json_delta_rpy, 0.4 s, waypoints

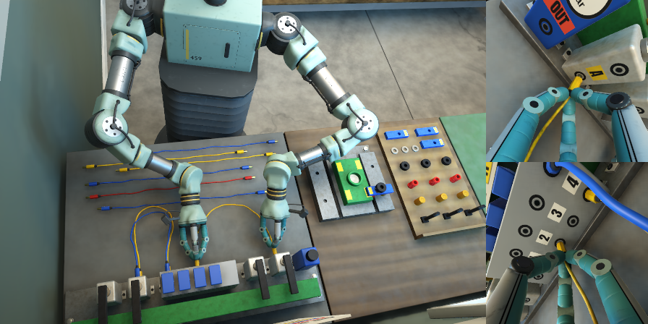R 669 16 42, 93 20 -29, -29 -6 -96, 1, tips 0 -11 146, 6 2 148, -9 2 148. L 615 253 43, 78 7 -62, 62 6 79, 4, tips 0 14 144, 7 -1 149, -8 -1 149. Base. Camera 870 22 1134, -43 10 -90, -4 99 13

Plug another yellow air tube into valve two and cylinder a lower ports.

{"right": {"position": {"x": 19.9, "y": 2.9, "z": 4.0}, "rotation": {"roll": 0.0, "pitch": -0.1, "yaw": -0.1}, "grip": 0.00, "thumb": {"thumb_x": 0.0, "thumb_y": 4.6, "thumb_z": -2.7}, "index": {"index_x": -12.3, "index_y": -5.2, "index_z": -6.7}, "middle": {"middle_x": 13.0, "middle_y": -5.0, "middle_z": -6.7}}, "left": {"position": {"x": 21.7, "y": 6.9, "z": 4.0}, "rotation": {"roll": 0.1, "pitch": 0.0, "yaw": 1.1}, "grip": 0.04, "thumb": {"thumb_x": 0.0, "thumb_y": -2.6, "thumb_z": -0.4}, "index": {"index_x": -16.7, "index_y": 7.2, "index_z": -9.3}, "middle": {"middle_x": 17.4, "middle_y": 6.8, "middle_z": -9.3}}, "base": {"forward": 0.2, "left": 0.2, "turn_left": 0.0}}
